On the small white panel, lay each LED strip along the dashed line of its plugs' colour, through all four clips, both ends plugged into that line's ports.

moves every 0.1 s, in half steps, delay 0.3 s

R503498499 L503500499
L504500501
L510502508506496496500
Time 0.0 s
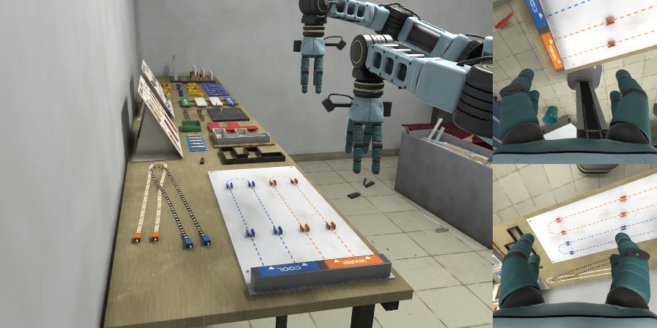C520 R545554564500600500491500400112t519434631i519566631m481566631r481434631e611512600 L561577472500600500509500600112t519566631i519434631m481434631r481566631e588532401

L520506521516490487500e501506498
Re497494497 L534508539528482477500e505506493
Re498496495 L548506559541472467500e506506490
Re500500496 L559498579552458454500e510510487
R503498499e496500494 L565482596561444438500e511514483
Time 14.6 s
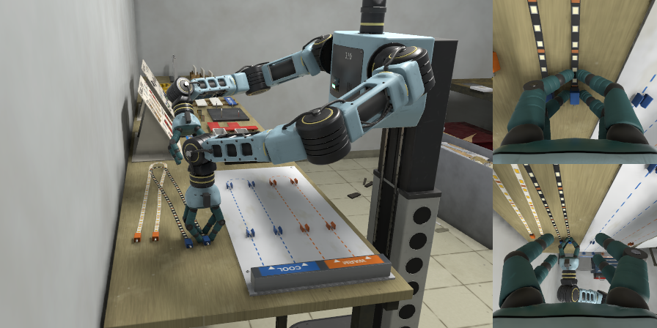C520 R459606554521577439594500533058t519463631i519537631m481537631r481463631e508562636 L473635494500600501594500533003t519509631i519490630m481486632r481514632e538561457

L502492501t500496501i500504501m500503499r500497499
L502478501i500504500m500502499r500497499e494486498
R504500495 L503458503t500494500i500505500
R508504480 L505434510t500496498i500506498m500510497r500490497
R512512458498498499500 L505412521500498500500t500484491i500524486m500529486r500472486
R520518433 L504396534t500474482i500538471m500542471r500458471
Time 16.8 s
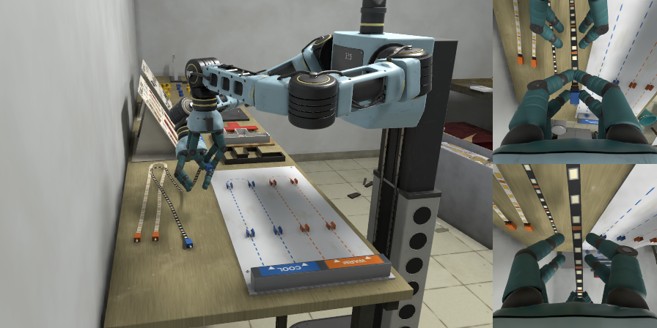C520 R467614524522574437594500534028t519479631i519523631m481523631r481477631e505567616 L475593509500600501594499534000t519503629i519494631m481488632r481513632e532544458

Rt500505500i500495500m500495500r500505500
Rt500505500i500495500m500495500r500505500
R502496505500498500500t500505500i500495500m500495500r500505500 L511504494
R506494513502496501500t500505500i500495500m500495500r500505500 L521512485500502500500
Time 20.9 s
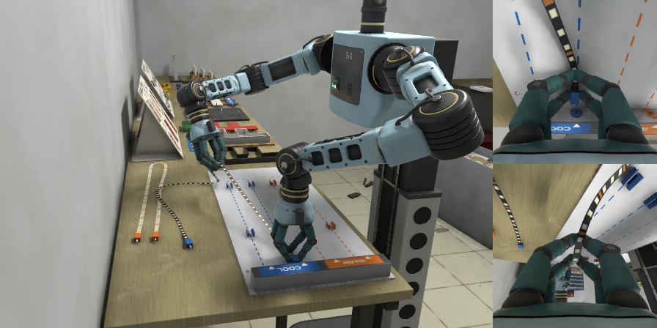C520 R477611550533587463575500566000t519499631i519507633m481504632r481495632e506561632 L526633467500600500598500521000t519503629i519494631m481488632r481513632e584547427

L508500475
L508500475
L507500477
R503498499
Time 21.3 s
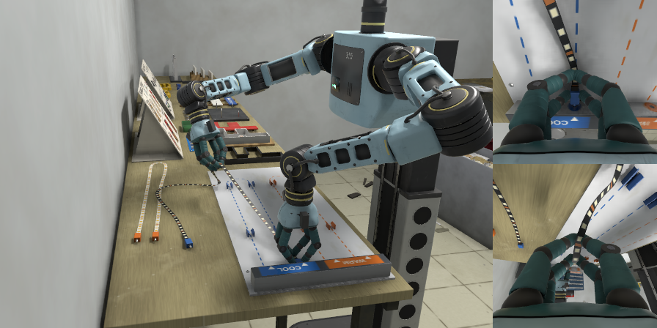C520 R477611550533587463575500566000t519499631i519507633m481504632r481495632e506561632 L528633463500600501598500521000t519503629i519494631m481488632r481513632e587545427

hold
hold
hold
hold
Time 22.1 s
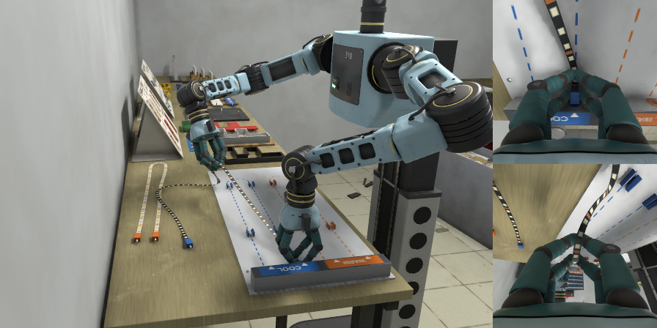C520 R477611551533587462575500566000t519499631i519507633m481504632r481495632e506561632 L528632461500600501598500521000t519503629i519494631m481488632r481513632e589544427

hold
hold
hold
hold
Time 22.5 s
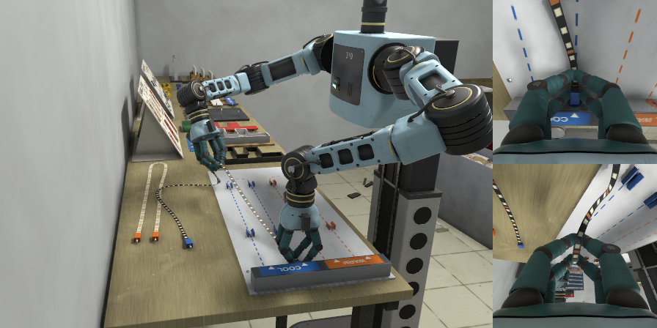C520 R477611550533587463575500566000t519499631i519507633m481504632r481495632e506561632 L528633461500600500598500521000t519503629i519494631m481488632r481513632e588545427

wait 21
L501498503
Lt500475482i500539466m500544465r500455464
Lt500484489i500529478m500535476r500465476
Lt500504498i500504494m500511493r500489493
Lt500518502i500484500m500491499r500508499
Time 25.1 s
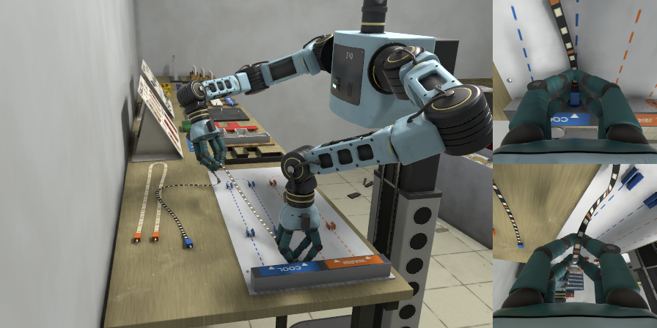C520 R477611550533587463575500566000t519499631i519507633m481504632r481495632e506561632 L528633461500600500598500521000t519503629i519494631m481488632r481513632e588545427

Lt500519502i500482501m500488499r500511499
L501498503i500483503m500487500r500512500
Lm500493500r500508500
L502500501m500498500r500502500
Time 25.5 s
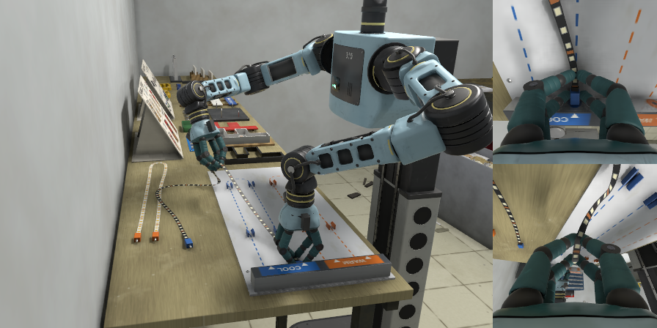C520 R477611550533587463575500566000t519499631i519507633m481504632r481495632e506561632 L528633461500600500598500521008t519513629i519489629m481484631r481516631e588545427

L502496501
L500480504
L494462510500502500500
L472452523
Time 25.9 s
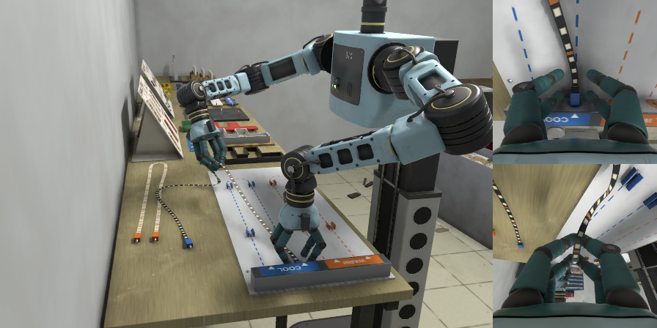C520 R477611551533587463575500566000t519499631i519507633m481504632r481495632e506561632 L528633462500600500598500521031t519524631i519477631m481475631r481525631e588545427

L446452535500500500500
L413464546500496500500
L389480553498494499500e385534524
L372492558500492500500e370536537
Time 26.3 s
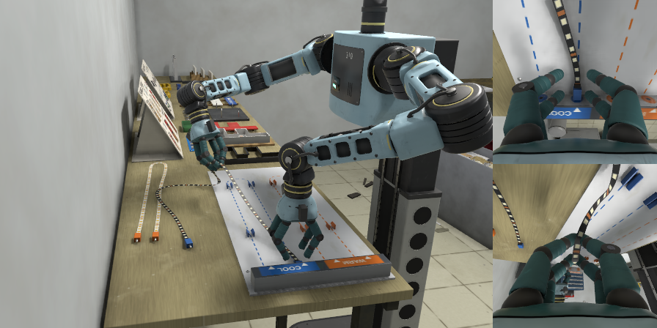C520 R477611551533587463575500566000t519499631i519507633m481504632r481495632e506561632 L526627463500600500598500521031t519524631i519477631m481476631r481524631e588544427

L367498560500492500500e367534549
L365498559499492502500e372530559
L365498559499492502500e376524570
L365498559499492504500
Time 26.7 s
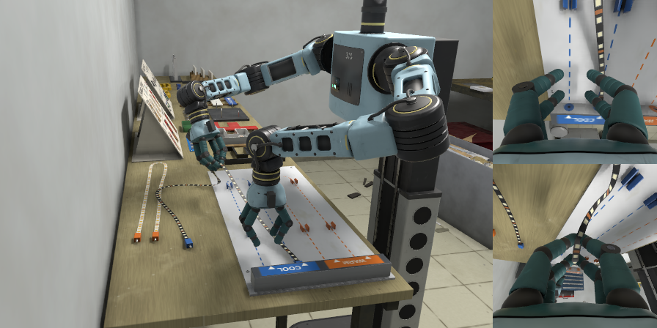C520 R477611550533587463575500566000t519499631i519507633m481504632r481495632e506561632 L508624471501600500597499524031t519524631i519477631m481476631r481524631e572549430

L365500559499492504500
L371500557499492504500
L380500554499492504500
L403500544
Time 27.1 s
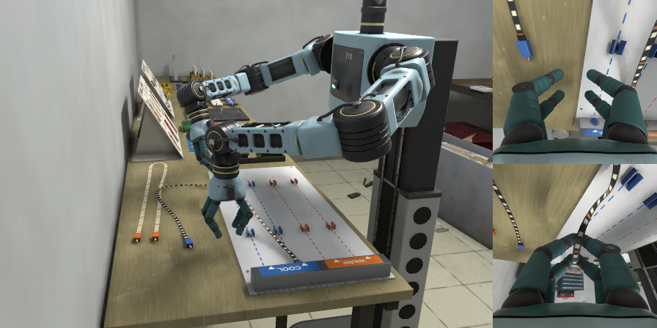C520 R477611551533587463575500566000t519499631i519507633m481504632r481495632e506561632 L486624481501600500596499528031t519524631i519477631m481476631r481524631e552554440

L429500534499496502500
L458500520
hold
hold
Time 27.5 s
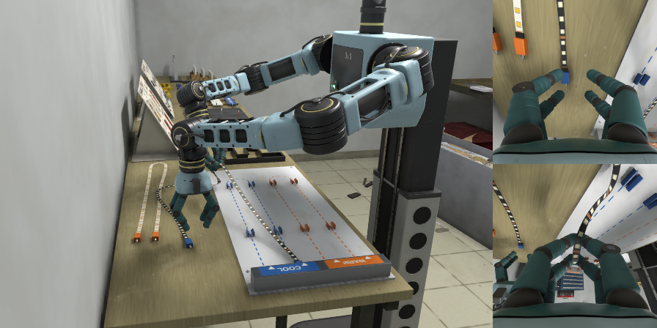C520 R477611551533587463575500566000t519499631i519507633m481504632r481495632e506561632 L467625489501600500595499532031t519524631i519477631m481476631r481524631e537556456

hold
hold
hold
hold
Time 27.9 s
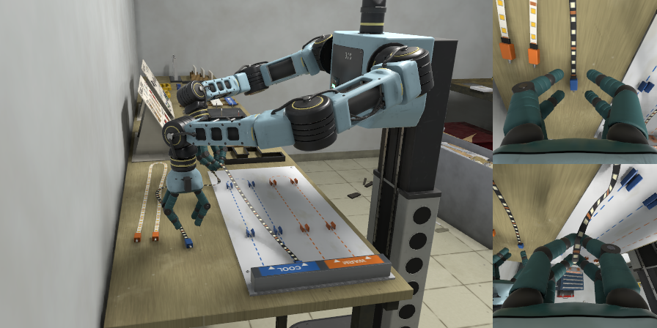C520 R477611551533587463575500566000t519499631i519507633m481504632r481495632e506561632 L463625491501600500594499533031t519524631i519477631m481476631r481524631e533556462

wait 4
L503500499
L503512499499498502500
L501528496
L501540496499498502500
L502546494499498502500
L503544497
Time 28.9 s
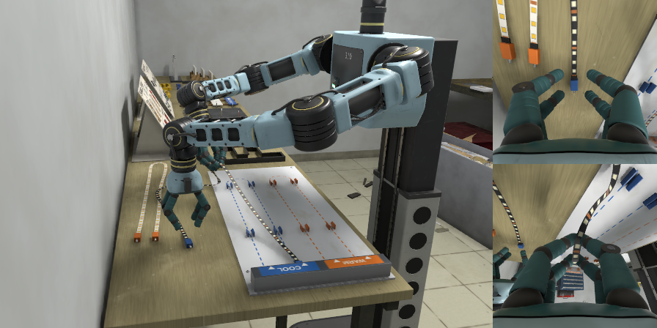C520 R477611551533587463575500566000t519499631i519507633m481504632r481495632e506561632 L463626491500600500594500533031t519524631i519477631m481476631r481524631e533556462

L503538497
L504524500
hold
hold
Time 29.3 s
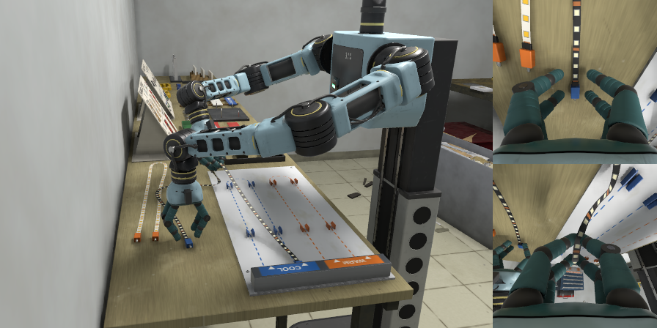C520 R477611551533587463575500566000t519499631i519507633m481504632r481495632e506561632 L463633490500600500594500534031t519524631i519477631m481476631r481524631e533559463

L502500501t500495500i500506500m500505500r500495500
Lt500489500i500512500m500511500r500489500
Lt500489500i500512500m500511500r500489500
Lt500493500i500506500m500510500r500493500
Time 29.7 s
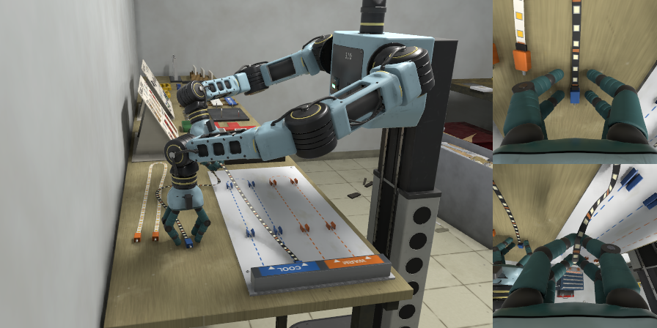C520 R477611551533587463575500566000t519499631i519507633m481504632r481495632e506561632 L463635490500600500594501534031t519524631i519477631m481476631r481524631e533560464

Lt500496500i500504500m500504500r500495500
Lt500498499i500506498m500505498r500495498
Lt500490495i500519491m500518491r500481491
Lt500482490i500529482m500530482r500469482
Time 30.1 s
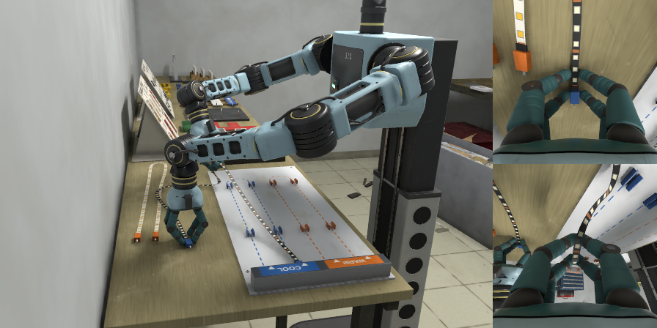C520 R477611551533587463575500566000t519499631i519507633m481504632r481495632e506561632 L463635490500600500594501534009t519513631i519487631m481485631r481515631e533560464

Lt500480489i500529480m500534478r500465478
Lt500481489i500527480m500535477r500464476
Lt500481489i500528479m500536476r500463475
hold
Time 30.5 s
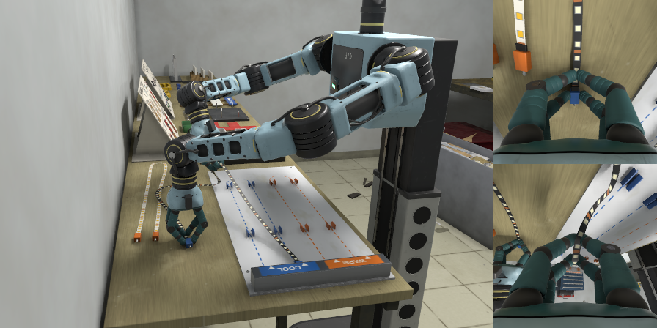C520 R477611551533587463575500566000t519499631i519507633m481504632r481495632e506561632 L463635490500600500594501534000t519508628i519497628m481487630r481513631e533560464

hold
L504478500
R503496503500498500500 L506456496t500478487i500532475m500540471r500459470
R504486517500488500500 L514428482502502501500t500478486i500532473m500541469r500459468e509464461
R504474534500474500500 L525406463502506501500i500533473r500458468
R506462552500462500500 L539392444500508500500
R506454562500454500500 L547384430500510500500t500477486
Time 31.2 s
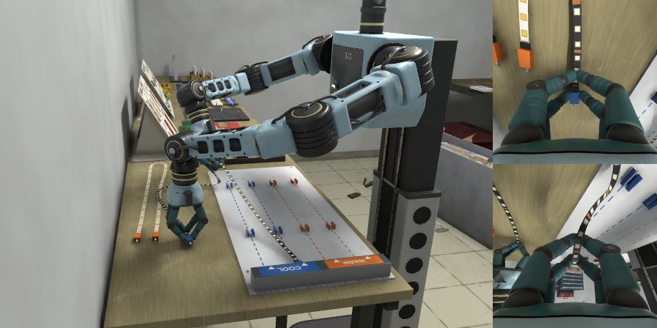C520 R477611551533587463574500567000t519499631i519507633m481504632r481495632e506561632 L463631490499600500594501534000t519507628i519497628m481487630r481513631e533559463

R505448569500450500500 L549380425501512498500
R507446571500448500500 L549380423501512498500
R507448571500448500500 L553386424499512497500
R511450571502446501500m500458461 L558396428499512497500
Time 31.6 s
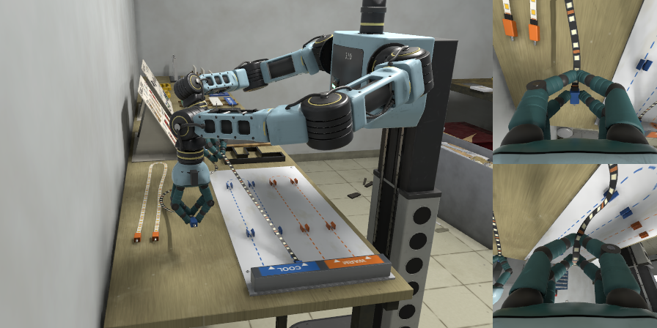C520 R478605559540587470559500580000t519499631i519507633m481504632r481495632e506559634 L469615481498600500595502530000t519507628i519497628m481487630r481513631e539552452

R517458567501446503500e499464519 L567420443499510497500
R527470564502448507500e502464527 L578454460
R540482558502448511500 L591496482501504498500
R549494556503450514500 L601530501
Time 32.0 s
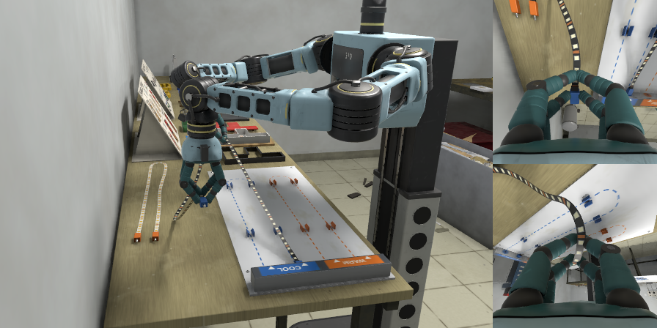C520 R479597570546587483534501594000t519499631i519507633m481504632r481495632e505554637 L477597469498600500597502524000t519507628i519497628m481487630r481513631e548545441

R555502552502450516500 L608554514e575508467
R556506550502452518500 L609566519e574504471
R549510545500456517500 L600576518
R541512538499464513500 L585584514
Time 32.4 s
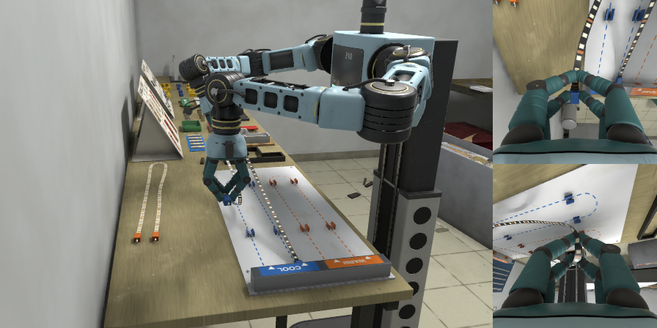C520 R485594580543590496506501600000t519499631i519507633m481504632r481495632e507550642 L491596465498600500598502521000t519507628i519497628m481487630r481513631e560543433

R528514526501476509500 L558592505
R515518517500488506500 L534598496
R505520508 L518602492
R502520507499498504500 L511602489
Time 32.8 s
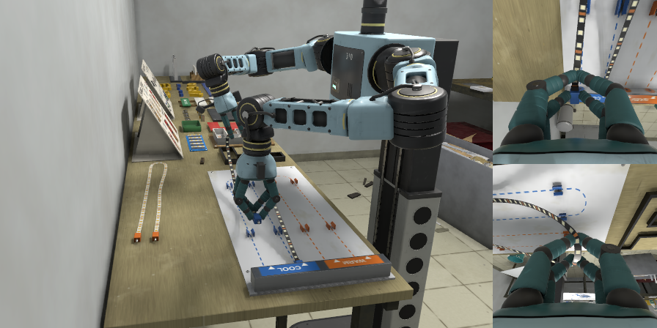C520 R492596586534594505483500599000t519499631i519507633m481504632r481495632e511549649 L506609467498600500598502521000t519507628i519497628m481488630r481513631e571544429

R502516505 L510588491500502500500
R503514503499500504500 L509570493
L506544496
R501504503499500502500
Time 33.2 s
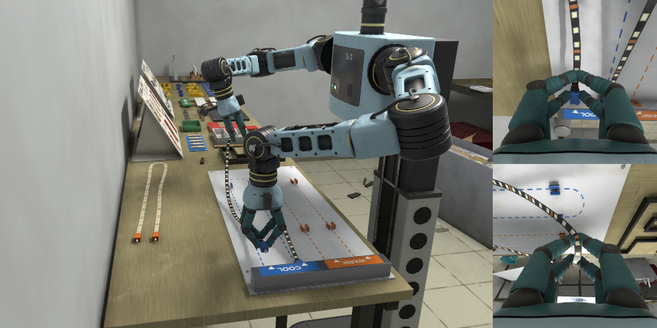C520 R493599588531595507480500598000t519499631i519507633m481504632r481495632e512549651 L509625466499600500598500521000t519507628i519497628m481488630r481513631e573549429

L502506501
hold
hold
R502500501
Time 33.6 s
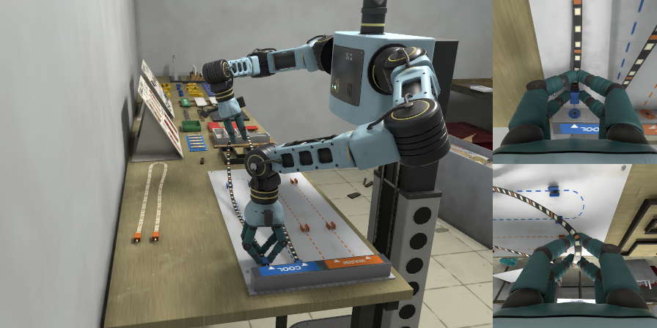C520 R493601588530595506480500598000t519499631i519507633m481504632r481495632e513550652 L509633465499600500598501521000t519507628i519497628m481488630r481513631e573551430

hold
hold
hold
hold
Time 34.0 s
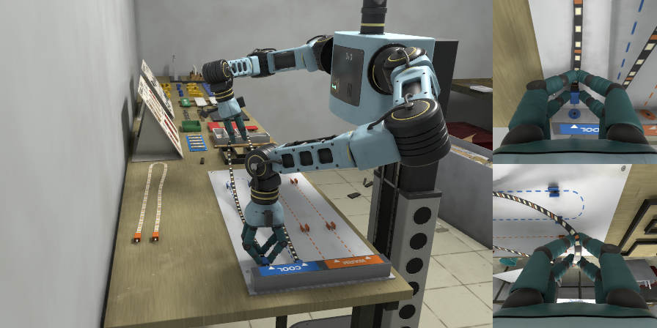C520 R493601588530595506480500598000t519499631i519507633m481504632r481495632e513550652 L509633465499600500598501520000t519507628i519497628m481488630r481513631e573551430

L504498491500498500500
L505498481
L506498474
L506498472
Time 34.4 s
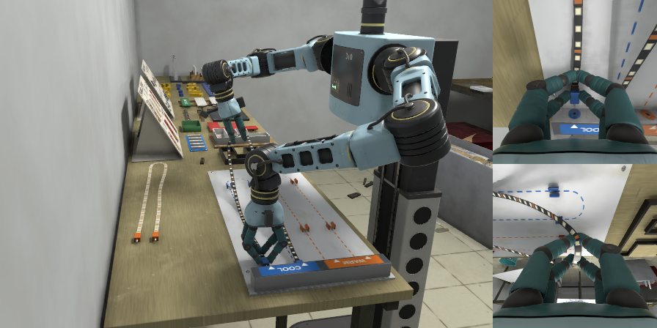C520 R493601588530595506480500598000t519499631i519507633m481504632r481495632e513550652 L509633465499600500598501521000t519507628i519497628m481488630r481513631e573551430

L508498473
L508498473
L508498473
L508498473
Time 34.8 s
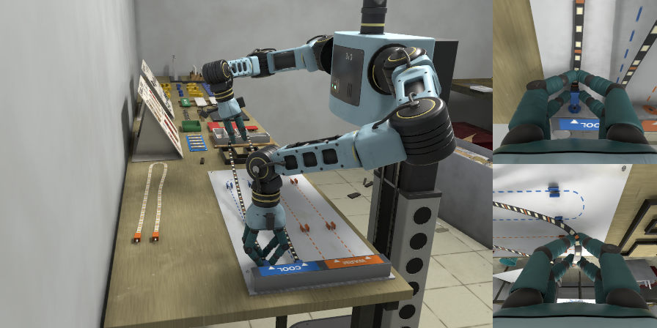C520 R493601588530595506480500598000t519499631i519507633m481504632r481495632e513550652 L510633461499600500598501521000t519507628i519497628m481488630r481513631e575551429

L507500477498498499500
hold
hold
hold
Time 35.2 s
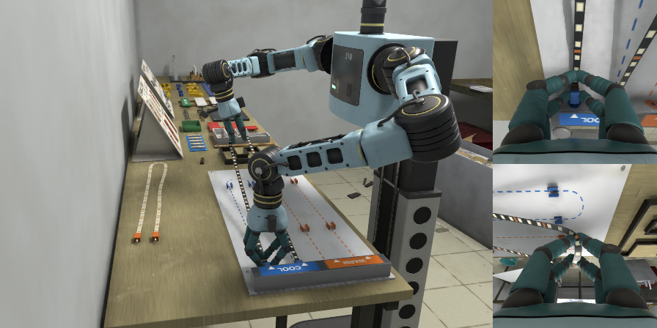C520 R493601588530595506480500598000t519498631i519507633m481504632r481495632e513550652 L511632458499600501598501521000t519506628i519497628m481488630r481513631e577550429

L504504489
L504506491
L504506491
L504502489
hold
